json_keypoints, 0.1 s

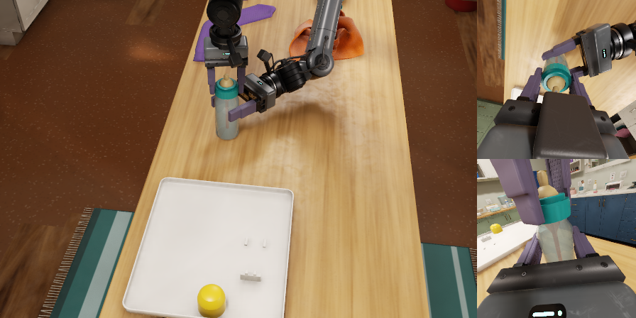R 402 15 85, 70 71 0, 71 -70 0, 58. L 397 9 143, 0 0 -100, -98 -20 0, 55. Camera 235 1058 947, 9 -71 -70, -99 -13 0
{"right": {"points": [317.1, -70.4, 84.2, 374.0, 42.2, 84.6, 429.3, -12.7, 84.6]}, "left": {"points": [397.7, 9.3, 263.4, 360.4, 1.4, 143.5, 434.3, 16.1, 143.2]}}

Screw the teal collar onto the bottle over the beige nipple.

{"right": {"points": [317.1, -70.4, 84.5, 376.1, 40.2, 84.6, 427.1, -10.5, 84.6]}, "left": {"points": [396.7, 10.2, 262.4, 362.8, 18.8, 142.2, 431.5, 0.7, 142.6]}}
